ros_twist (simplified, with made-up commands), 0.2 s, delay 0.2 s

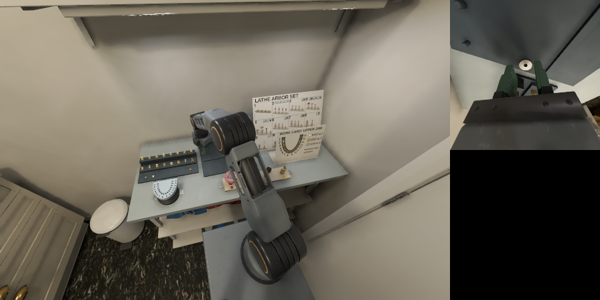R 593 126 50, 0 0 -100, -84 -54 0, 34. Base. Camera 16 148 664, 65 -16 -75, -24 -97 0

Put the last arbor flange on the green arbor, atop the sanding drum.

twist: {linear: {x: 0.003, y: 0.001, z: -0.043}, angular: {x: 0.00, y: 0.00, z: 0.00}}
gripper: {position: 0.034}
cmd_vel: {linear: {x: 0.000, y: 0.000}, angular: {z: 0.00}}
